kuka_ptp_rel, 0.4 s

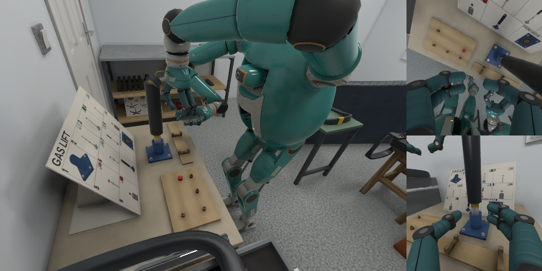R joints 74 38 -119 125 -52 -103 -154, 402 -52 129, 94 35 2, 35 -94 -1, 45, tips 0 -31 145, 12 31 147, -12 31 147. L joints 121 57 -94 104 -71 77 1, 466 110 264, 2 -1 -100, 41 -91 2, 27, tips 0 23 129, 12 -21 130, -12 -22 131. Torso joints 455. Base. Camera 583 610 559, -32 -74 -60, -94 34 7

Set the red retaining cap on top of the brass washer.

R: PTP_REL {A1 -0.15, A2 -0.09, A3 -0.02, A4 -0.20, A5 0.04, A6 0.08, A7 0.13}
R: GRIP(45.3)
L: PTP_REL {A1 -7.97, A2 1.08, A3 -5.40, A4 4.06, A5 -8.96, A6 -8.98, A7 1.50}
L: GRIP(27.1)
